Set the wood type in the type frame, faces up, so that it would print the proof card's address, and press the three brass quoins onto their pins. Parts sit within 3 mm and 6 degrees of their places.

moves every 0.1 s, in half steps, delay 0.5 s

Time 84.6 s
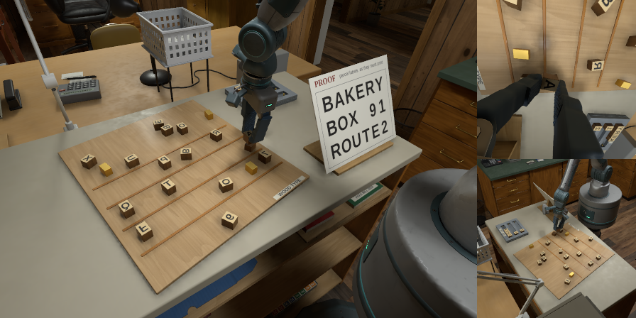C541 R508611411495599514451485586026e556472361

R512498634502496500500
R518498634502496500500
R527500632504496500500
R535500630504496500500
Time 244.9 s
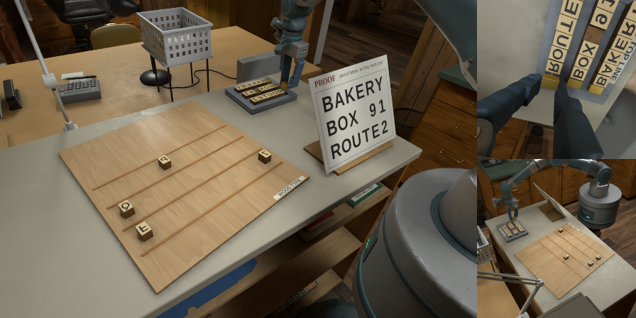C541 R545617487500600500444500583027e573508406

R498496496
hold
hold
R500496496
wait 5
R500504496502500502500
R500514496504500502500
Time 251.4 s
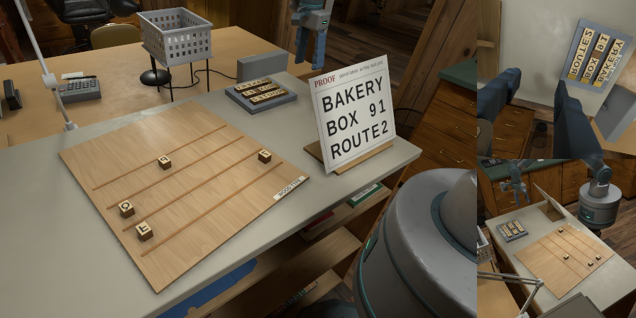C541 R551591470500600500444500583060e579482389

hold
hold
hold
hold
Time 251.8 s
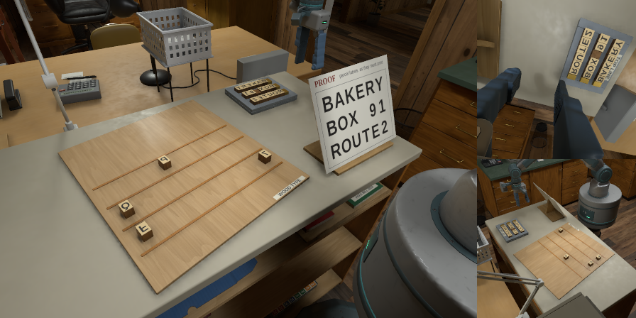C541 R551591470500600500444500583060e579482389

done
